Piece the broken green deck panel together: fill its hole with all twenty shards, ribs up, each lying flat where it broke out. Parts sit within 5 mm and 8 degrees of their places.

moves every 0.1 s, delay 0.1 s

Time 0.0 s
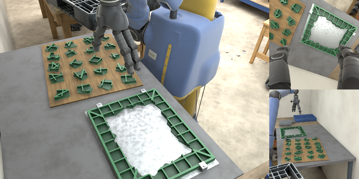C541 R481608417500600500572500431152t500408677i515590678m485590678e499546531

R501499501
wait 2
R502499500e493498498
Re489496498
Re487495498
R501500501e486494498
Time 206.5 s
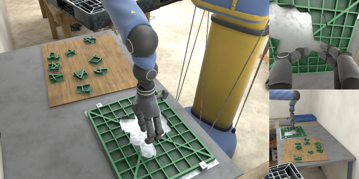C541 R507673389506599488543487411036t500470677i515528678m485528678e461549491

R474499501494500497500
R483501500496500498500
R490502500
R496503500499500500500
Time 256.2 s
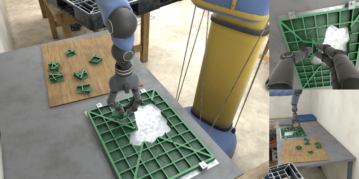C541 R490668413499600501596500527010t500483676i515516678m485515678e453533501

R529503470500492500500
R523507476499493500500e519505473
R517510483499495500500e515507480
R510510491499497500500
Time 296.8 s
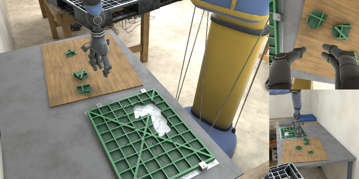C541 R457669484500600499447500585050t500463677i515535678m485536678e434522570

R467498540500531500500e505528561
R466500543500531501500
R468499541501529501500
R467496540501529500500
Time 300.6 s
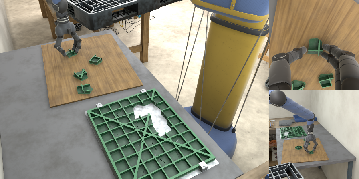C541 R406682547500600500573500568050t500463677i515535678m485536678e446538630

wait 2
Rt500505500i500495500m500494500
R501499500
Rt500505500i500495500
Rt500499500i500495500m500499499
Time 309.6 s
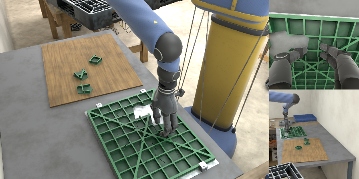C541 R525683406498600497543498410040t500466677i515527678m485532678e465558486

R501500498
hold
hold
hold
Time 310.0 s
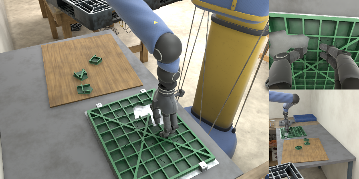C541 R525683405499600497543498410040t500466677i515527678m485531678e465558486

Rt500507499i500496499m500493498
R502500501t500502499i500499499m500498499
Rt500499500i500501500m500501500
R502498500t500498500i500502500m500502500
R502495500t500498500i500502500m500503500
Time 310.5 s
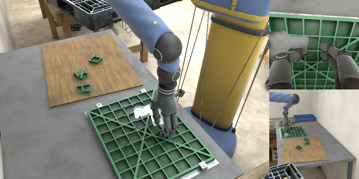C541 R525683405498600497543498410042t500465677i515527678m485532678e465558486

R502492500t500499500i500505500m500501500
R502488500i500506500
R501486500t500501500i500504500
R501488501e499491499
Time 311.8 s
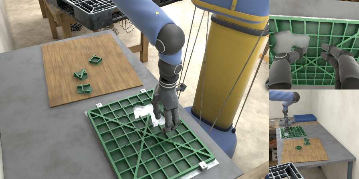C541 R525676405498600497543498410046t500465677i515533678m485533678e465553486

R491483516500498500500e487483514
R485486525500497500500e484471517
R478490535500496500500e478475528
R474494542501495500500e475488537
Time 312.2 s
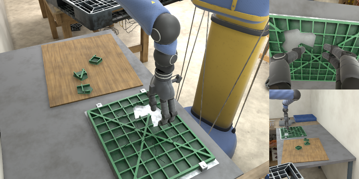C541 R521670412498600497546498411058t500459677i515540678m485539678e459544492

R471497545501494500500e474494543
R471499545501494499500e475495546
R471500545501493499500
R471499545501492500500
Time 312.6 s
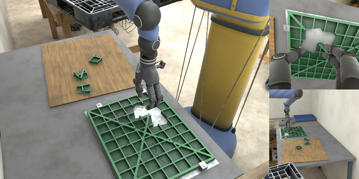C541 R508669432499600497553498415058t500459677i515540678m485539678e448539510

R471499545501493500500
R471498545501493500500
R471499545501492500500
R472499545501492501500
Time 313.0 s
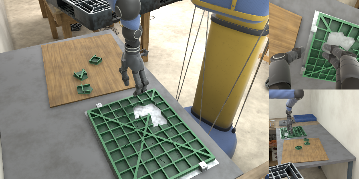C541 R494669452500600497563498422058t500459677i515540678m485539678e439538534

R472499545501492501500
R471499545501491500500
R471499545501491500500
R470499546501492500500e498495555
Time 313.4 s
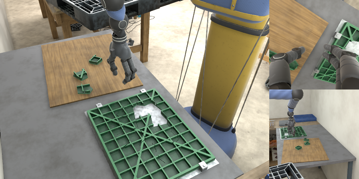C541 R481669473500600498573499432058t500459677i515540678m485539678e434537559

R471499545501493500500e500495555
R471498545501493501500e502496555
R471499546501493501500e504497556
R471498545501493500500e507497555
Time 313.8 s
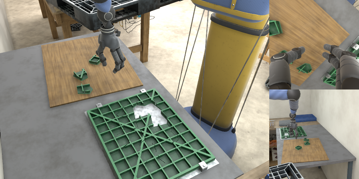C541 R468669493500600499581499441058t500459677i515540678m485539678e434535584

R471498545501493500500e509498554
R473499543501494501500e511499549
R476500538501496501500
R479501533501497501500
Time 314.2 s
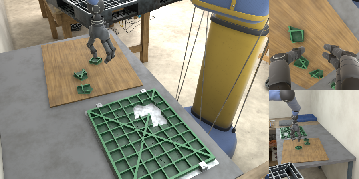C541 R455669513500600499586499450058t500459677i515540678m485539678e438534608

R483503527501497500500
R487504521500498500500
R492507514500499501500
R497508507
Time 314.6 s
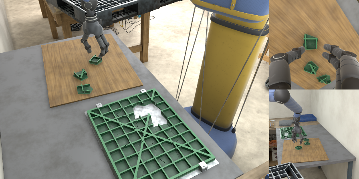C541 R446671526501600500588499453058t500459677i515540678m485539678e442535621

R500506502
R501504501
R501502500
R501500500
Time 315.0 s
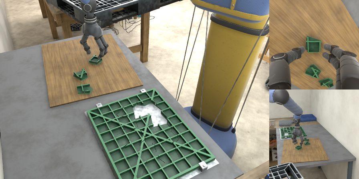C541 R445674528500600500589500454058t500459677i515540678m485539678e442536622

hold
hold
hold
R502503500
R502507500501500499500e497499493
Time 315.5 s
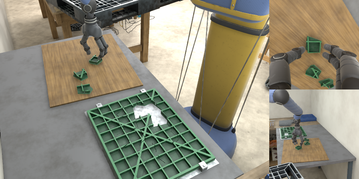C541 R445675528500600500589500454058t500459677i515540678m485539678e442536622

R501510499e497501493
R500509498e499506496
R502509501e499503499
R502507501e499502498
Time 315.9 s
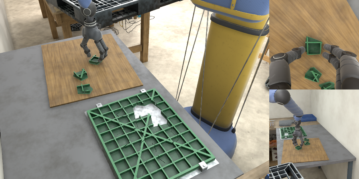C541 R445679528501600501589500454058t500459677i515540678m485539678e441537619

R501503500e500503500
R501500500
hold
R502500500
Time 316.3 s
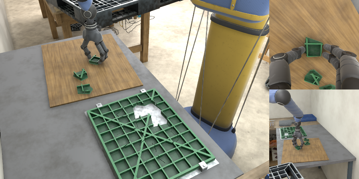C541 R445681528501600501589500454058t500459677i515540678m485539678e441538618

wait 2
R501498500
hold
Rt500504500i500496500m500496500
Rt500505500i500495500m500495500
Rt500505500i500495500
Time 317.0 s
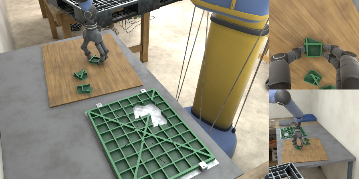C541 R445682528501600501589500454057t500460677i515540678m485539678e441538618

R501498499t500505500i500495500m500495500
Rt500501500i500495500m500499500
Ri500499500
Rt500505499i500497499m500497499
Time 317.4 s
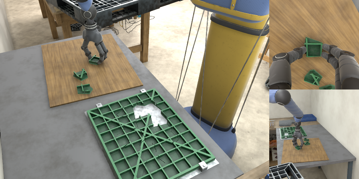C541 R445682528501600501589500454049t500463677i515534678m485535678e441538618

Rt500509498i500495499m500494499
Rt500512497i500493498m500492498
R502497500
R502494500i500492498m500491498
R501491500
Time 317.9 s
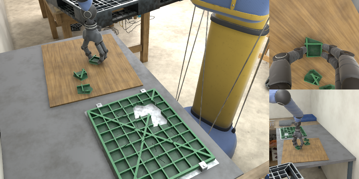C541 R445681528501600501589500454046t500465676i515534678m485534678e441538618

R501489500
R501487500
R502486500
R502487500
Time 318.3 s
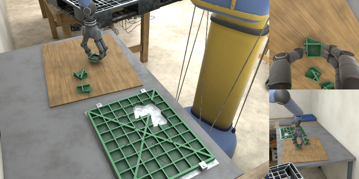C541 R445677528501600501589500454046t500465676i515534678m485534678e441536620

R502488500
R501492500
hold
hold
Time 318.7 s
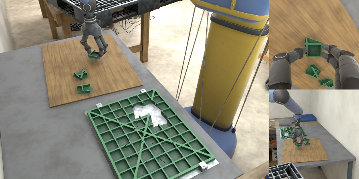C541 R445673528501600501589500454046t500465676i515534678m485534678e442535622

hold
R504492496500498500500
R508487492500495500500
R515488483500492501500
R522491474500488500500e490495472
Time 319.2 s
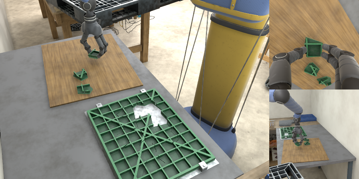C541 R446671526501600501590499457046t500465676i515534678m485534678e442534621

R527494466501484500500
R531496460500479500500
R533498457500475500500e489500450
R533498457500473500500e491497447
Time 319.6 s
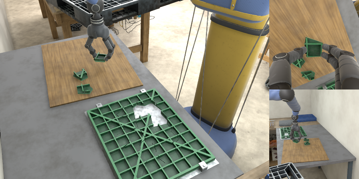C541 R457668511500600501598500481046t500465676i515534678m485534678e437533604

R535498456500471500500e493500445
R535499458500469500500e496501445
R535499457499467499500e498500444
R534498456499467499500e501499445
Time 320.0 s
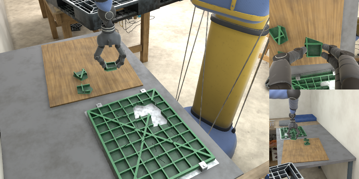C541 R471669492500600501597500526046t500465676i515534678m485534678e433532577

R534498456499466500500e504499442
R535499457500466500500e507501442
R534497457500466500500
R534498457499466500500e512499446
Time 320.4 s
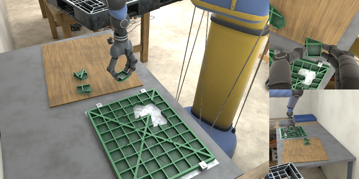C541 R486668472500600501571499571046t500465676i515534678m485534678e435531550

R534499457499466500500e514496447
R534498456499467500500
R534498457500469500500
R534499458500470500500
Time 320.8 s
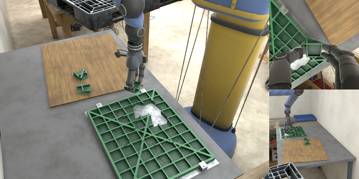C541 R500668452499600501525499597046t500465676i515534678m485534678e442529524

R533498458499473500500e523496453
R532499460499476500500
R529501464500480500500
R525503468500484500500
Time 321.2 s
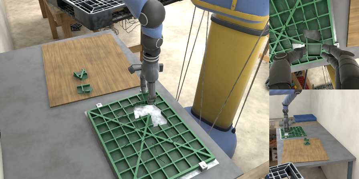C541 R515669433499600501483499598046t500465676i515534678m485534678e453528501

R520508475499488500500
R515511482499492500500
R509512490499495500500
R504511496499497500500
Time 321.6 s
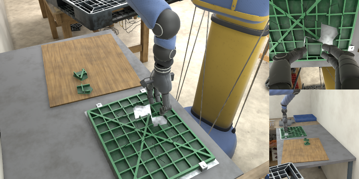C541 R523672422499600501464499593046t500465676i515534678m485534678e461531488

R502508500
R501504500500499500500
R501502500
hold
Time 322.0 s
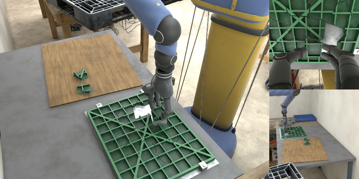C541 R524676421499600501460499592046t500465676i515534678m485534678e462534487

hold
hold
R502499500
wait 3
R501500499
R502501498500501501500
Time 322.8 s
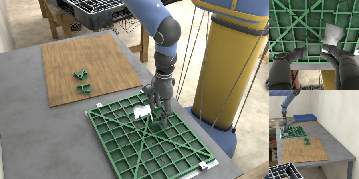C541 R524677421499600501460499592046t500465676i515534678m485534678e462534487

R502502499
R502502500
R501504501
R501505500
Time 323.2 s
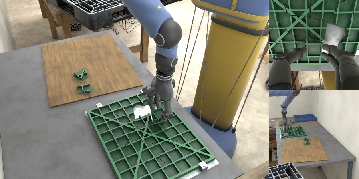C541 R524678420499600501461499592046t500465676i515534678m485534678e463535486

R501506500e501503499
R501506500
R501505500
R501505501
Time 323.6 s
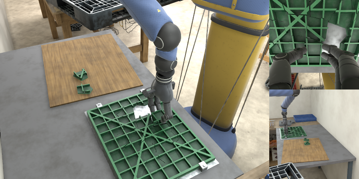C541 R524681420499600501461499592046t500465676i515534678m485534678e464536485

R501503500
R502502500
hold
R502500500
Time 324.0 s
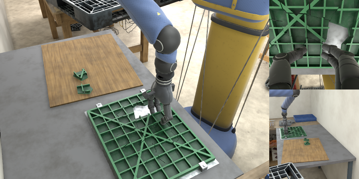C541 R524683420499600501461499592046t500466676i515534678m485534678e464538485

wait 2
Rt500505499i500496499m500496499
Rt500500501i500499500m500499500
Rt500498500i500501500m500501500
Rt500497500i500503500m500502500
Rt500496500i500504500m500504500
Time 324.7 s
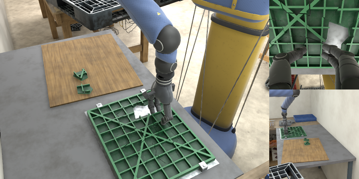C541 R524683420499600500461499592048t500465677i515535678m485536678e464538485

Rt500496500i500504500m500504500
Rt500495500
Rm500501500
Rt500496500
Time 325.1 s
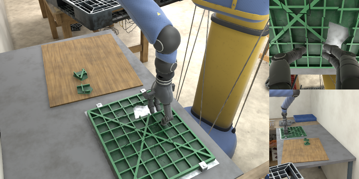C541 R524683420499600500461499592056t500461676i515539678m485540678e464538485

hold
R502499500
R502498500
R501496500t500499501
R501493500
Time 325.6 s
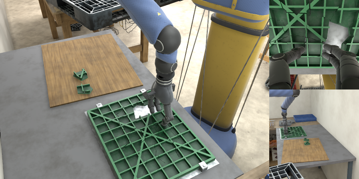C541 R525683420499600501461499592059t500458676i515539678m485540678e464538485

R501490500t500501500
R501487500t500501500
R501487500
R502489500
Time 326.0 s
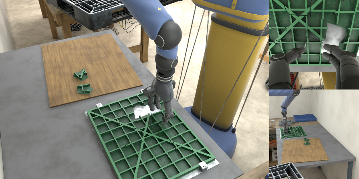C541 R524679420499600501461499592059t500458676i515539678m485540678e463535485

R502492500
R502495500
R502497500
hold
